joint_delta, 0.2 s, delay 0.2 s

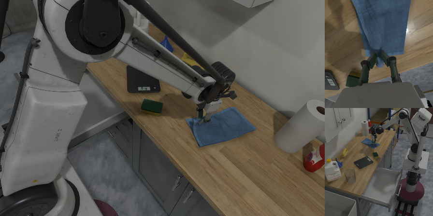R joints 7 30 132 0 90 12, 656 -74 973, 0 0 -100, -33 -95 0, 6. Torso joints 334. Base. Camera 137 -304 1633, 49 43 -76, 75 -65 11

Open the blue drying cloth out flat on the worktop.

R507483481499500494499
